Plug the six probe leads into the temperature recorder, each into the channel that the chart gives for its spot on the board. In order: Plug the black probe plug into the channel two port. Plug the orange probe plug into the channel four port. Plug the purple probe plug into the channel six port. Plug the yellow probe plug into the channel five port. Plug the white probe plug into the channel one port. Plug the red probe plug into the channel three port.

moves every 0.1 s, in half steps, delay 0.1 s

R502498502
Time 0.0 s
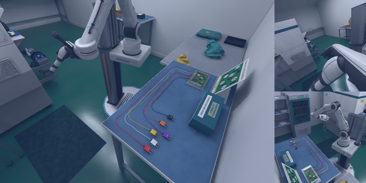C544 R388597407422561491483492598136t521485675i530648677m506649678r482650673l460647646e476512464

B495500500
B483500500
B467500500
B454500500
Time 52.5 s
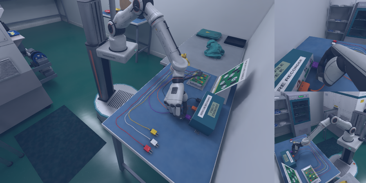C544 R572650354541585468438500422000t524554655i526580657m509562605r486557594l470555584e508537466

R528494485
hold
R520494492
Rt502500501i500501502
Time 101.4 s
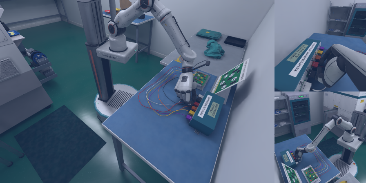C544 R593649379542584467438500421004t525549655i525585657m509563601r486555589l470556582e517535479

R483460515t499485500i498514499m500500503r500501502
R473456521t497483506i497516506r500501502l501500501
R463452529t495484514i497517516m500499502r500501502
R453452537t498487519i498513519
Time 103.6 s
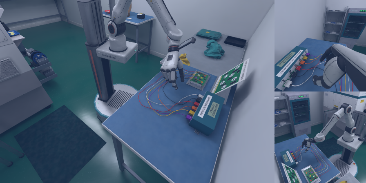C544 R569624397542585467438500422045t522521675i521612676m509562606r486557593l470556585e495509496

done
